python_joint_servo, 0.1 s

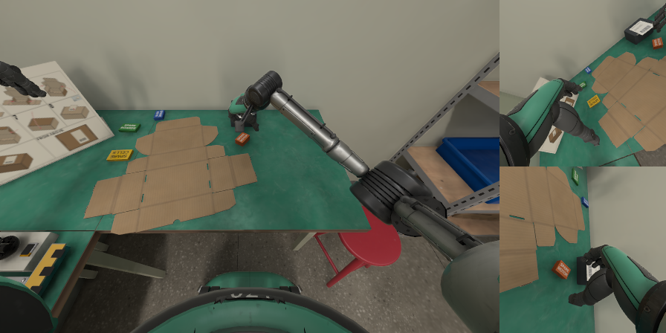R joints 60 13 -51 83 33 -69 -14, 615 15 930, 33 -22 -92, 56 83 0, 76, tips 15 1 124, 21 91 126, 4 93 125, -12 93 122, -28 96 106. L joints 16 65 35 117 72 -104 12, 401 442 1132, 0 0 -100, -100 0 0, 96, tips 15 12 123, 21 -106 124, 4 -106 125, -13 -107 122, -28 -104 102. Torso joints 261. Base. Head 0 46. Camera 126 0 1307, 61 0 -79, 0 -100 0
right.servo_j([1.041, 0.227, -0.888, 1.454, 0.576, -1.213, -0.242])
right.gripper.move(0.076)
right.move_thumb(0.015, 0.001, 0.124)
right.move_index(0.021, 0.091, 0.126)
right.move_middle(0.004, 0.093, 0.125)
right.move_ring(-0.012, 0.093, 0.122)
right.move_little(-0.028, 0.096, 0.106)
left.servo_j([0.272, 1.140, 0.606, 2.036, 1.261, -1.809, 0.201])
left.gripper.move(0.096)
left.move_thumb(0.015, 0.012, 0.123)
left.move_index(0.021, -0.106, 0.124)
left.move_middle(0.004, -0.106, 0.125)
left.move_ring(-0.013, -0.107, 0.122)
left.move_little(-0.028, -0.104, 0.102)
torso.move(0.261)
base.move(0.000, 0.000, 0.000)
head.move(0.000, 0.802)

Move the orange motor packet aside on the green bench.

right.servo_j([1.074, 0.156, -0.898, 1.285, 0.577, -1.128, -0.291])
right.gripper.move(0.064)
right.move_thumb(0.015, 0.016, 0.124)
right.move_index(0.021, 0.085, 0.126)
right.move_middle(0.004, 0.090, 0.125)
right.move_ring(-0.012, 0.088, 0.122)
right.move_little(-0.027, 0.090, 0.109)
